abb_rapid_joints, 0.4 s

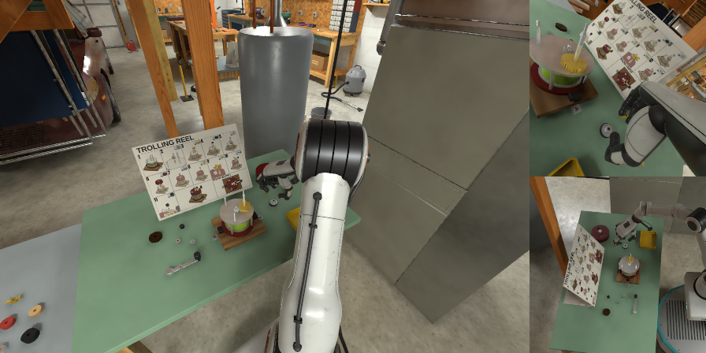R joints 45 29 99 35 58 -118, 569 -314 48, 2 1 -100, 91 42 3, 26, tips 23 33 155, 23 100 157, 9 62 105, -14 57 94, -31 55 84. Torso joints 444. Base. Camera 12 107 722, 64 -43 -63, -56 -83 0
MoveAbsJ [45.0,28.6,99.1,34.8,57.7,-118.2], vmax, fine, tool0;
g_MoveTo 26.0;
Set_thumb [23.4,33.5,154.6];
Set_index [23.4,99.8,156.5];
Set_middle [9.2,61.8,105.0];
Set_ring [-14.0,56.9,93.5];
Set_little [-30.6,55.2,84.3];
Set_torso [444.2];
Set_base [0.0,0.0,0.0];

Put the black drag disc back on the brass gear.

MoveAbsJ [45.1,31.8,100.2,38.7,54.6,-121.7], vmax, fine, tool0;
g_MoveTo 26.1;
Set_thumb [23.4,33.6,154.6];
Set_index [23.2,100.0,155.8];
Set_middle [9.2,61.7,104.6];
Set_ring [-14.0,57.0,93.2];
Set_little [-30.3,55.1,84.3];
